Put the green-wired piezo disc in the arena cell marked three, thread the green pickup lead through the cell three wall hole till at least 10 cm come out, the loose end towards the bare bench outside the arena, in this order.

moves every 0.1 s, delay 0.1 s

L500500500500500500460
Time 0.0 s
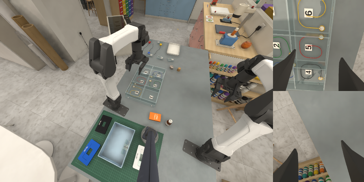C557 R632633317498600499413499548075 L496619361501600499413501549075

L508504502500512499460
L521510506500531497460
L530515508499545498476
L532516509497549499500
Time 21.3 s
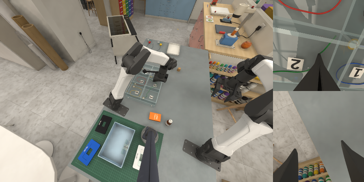C557 R632633317498600499413499548075 L538657374501599513531487594011

hold
hold
hold
L495511498498500503497
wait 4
L495511498498500502497
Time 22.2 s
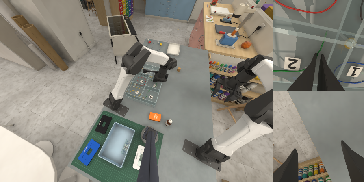C557 R632633317498600499413499548075 L538657374501599513531488594008

hold
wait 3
L503495496499500500500
L509480494500499499500
L507471495497495500500
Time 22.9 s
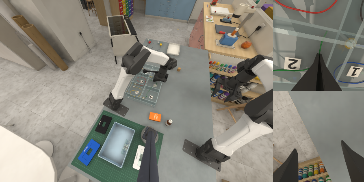C557 R632633317498600499413499548075 L539656373501599512531488594001

L503468495494491500500
L501466494492490501500
L499469493492490502500
L498480495494492502500
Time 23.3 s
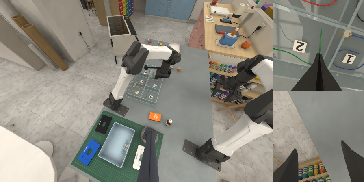C557 R633633317498600499413499548075 L540643371500600506521494598001

hold
hold
hold
L495500492498480501500
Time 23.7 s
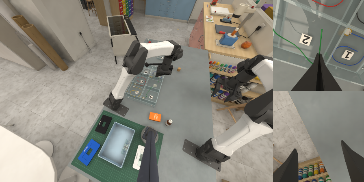C557 R632633317498600499413499548075 L539639370499600503517497598001

L490498484497462500500
L492498481497452499500
L494498481497451498500
L493496481497451498500
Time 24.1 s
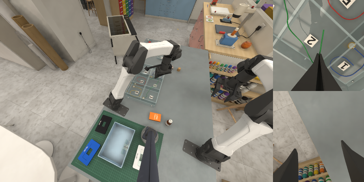C557 R633633317498600499413499548075 L537640365498600499469500595001

L492494481498450498500
L493493481498451498500
L493494480498451497500
L493495481497451497500
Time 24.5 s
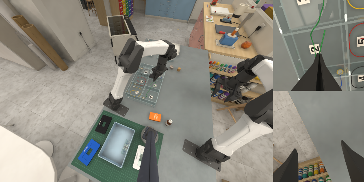C557 R632633317498600499413499548075 L534639357500600495417502555001

L492496482497451498500
L493497483497451498500
L492497482497451498500
L494497480498452498500
